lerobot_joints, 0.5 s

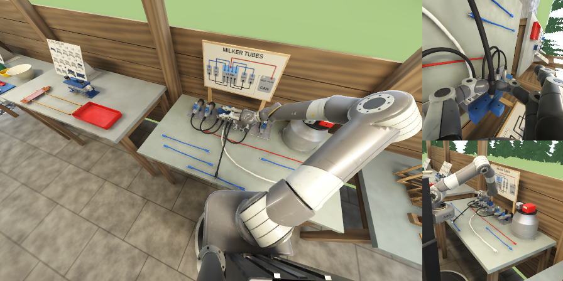R joints 56 52 49 111 19 39 -126, 615 56 175, 26 74 -61, 21 58 79, 10, tips 0 -19 157, 30 95 176, 0 15 159, -30 106 172. Torso joints 826. Base. Head 2 56. Camera 11 158 863, 56 2 -83, 3 -100 0
{"j1.pos": 56.0, "j2.pos": 52.3, "j3.pos": 48.7, "j4.pos": 111.1, "j5.pos": 19.5, "j6.pos": 38.6, "j7.pos": -126.3, "grip.pos": 6, "thumb_x.pos": 0.0, "thumb_y.pos": -18.6, "thumb_z.pos": 156.8, "index_x.pos": 30.3, "index_y.pos": 94.5, "index_z.pos": 176.2, "middle_x.pos": 0.0, "middle_y.pos": 14.5, "middle_z.pos": 159.5, "ring_x.pos": -30.3, "ring_y.pos": 105.6, "ring_z.pos": 171.9, "t1.pos": 825.8, "forward.pos": 0.0, "left.pos": 0.0, "turn_left.pos": 0.0, "pan.pos": 2.0, "tilt.pos": 56.0}

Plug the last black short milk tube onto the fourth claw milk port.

{"j1.pos": 56.9, "j2.pos": 71.3, "j3.pos": 47.3, "j4.pos": 102.8, "j5.pos": 20.6, "j6.pos": 32.6, "j7.pos": -136.8, "grip.pos": 0, "thumb_x.pos": 0.0, "thumb_y.pos": -2.0, "thumb_z.pos": 147.3, "index_x.pos": 30.3, "index_y.pos": 94.3, "index_z.pos": 176.3, "middle_x.pos": 0.0, "middle_y.pos": -12.5, "middle_z.pos": 142.5, "ring_x.pos": -30.3, "ring_y.pos": 108.9, "ring_z.pos": 169.3, "t1.pos": 825.5, "forward.pos": 0.1, "left.pos": 0.0, "turn_left.pos": 0.0, "pan.pos": 2.0, "tilt.pos": 55.9}
